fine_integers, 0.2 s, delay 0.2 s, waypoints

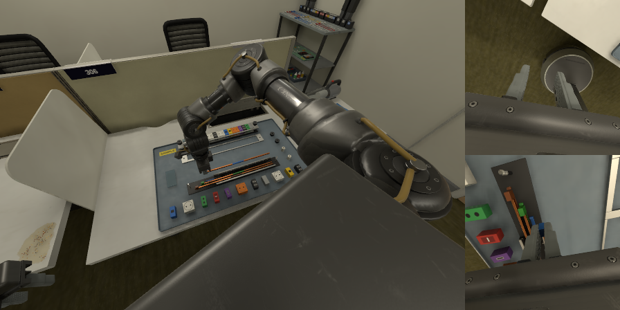R 488 -161 72, 0 0 -100, 96 -28 0, 8. L 359 350 207, 0 0 -100, 0 -100 0, 42. Base. Head -36 53. Camera 110 -44 687, 49 -36 -80, -59 -81 0
48835,-16139,7191,-25089,-18900,-45,796,35916,34980,20718,31400,27,6,4178,0,0,0,-6306,9222

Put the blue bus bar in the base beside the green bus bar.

46619,-16048,5796,-25046,-19075,67,0,35963,34988,20702,31418,8,-16,4178,4,0,-7,-6300,9221
